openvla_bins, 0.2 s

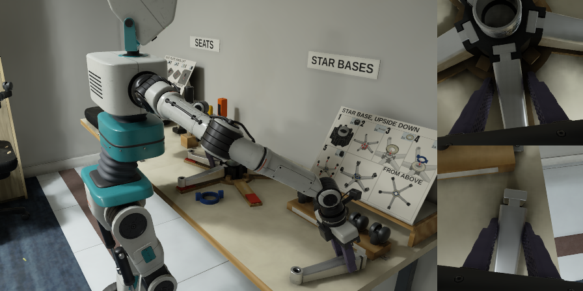R 364 332 1028, 35 83 44, 31 34 -89, 37. L -7 78 1647, 28 95 10, -64 27 -72, 52. Base. Camera 692, 1 -94 -35

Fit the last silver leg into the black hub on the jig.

128 128 128 128 128 128 0 128 128 128 128 128 128 104 128 128 128
